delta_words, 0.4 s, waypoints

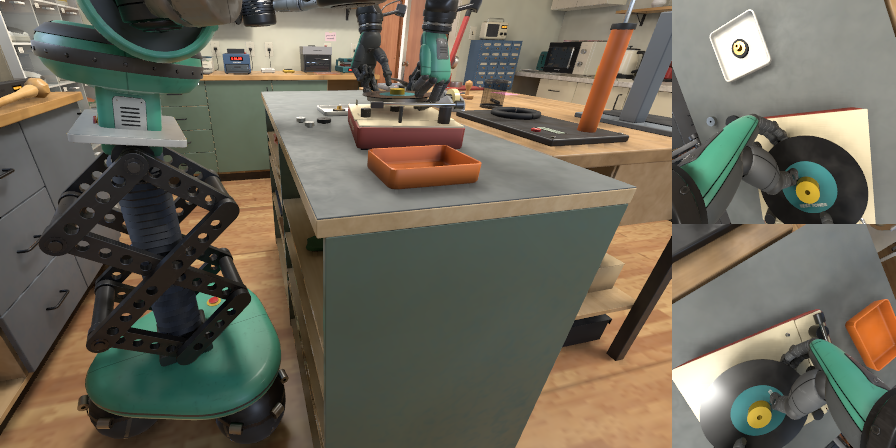R 191 96 842, -37 72 58, 38 69 -61, 36, tips 15 22 124, 24 72 125, 6 73 125, -10 40 66, -22 39 59. L 125 93 950, 36 73 -58, 39 -69 -62, 37, tips 15 -22 124, 24 -73 126, 6 -73 125, -10 -40 66, -22 -39 59. Base. Camera 1057, 1 47 88, 100 -1 0

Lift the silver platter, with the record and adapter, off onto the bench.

R up 6 tipaway 0 close 15t499500500i500497500m500494498r500500500l500500499 L right 2 up 6 near 7 tipnear 1 close 14t500500500i499511498m500510498r500500499l500500500 B500500500
